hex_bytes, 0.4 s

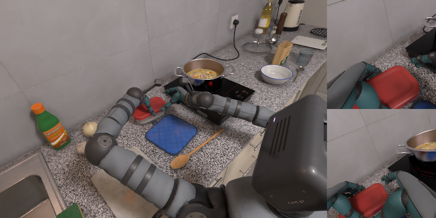R -29 531 658, -82 56 13, 16 0 99, 96, tips 15 -12 123, 24 105 124, 6 106 125, -10 40 67, -22 39 60. L -112 570 669, 27 94 20, 44 7 -90, 93, tips 16 9 124, 21 -100 126, 3 -97 126, -13 -97 122, -28 -96 106. Camera 636, -5 66 75, 100 7 0

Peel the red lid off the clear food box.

8008008008008008000008008008008008008008008008008008008008008008008138308047B380A88F3178008008008008008008087F480B8008008007F97BF7ED
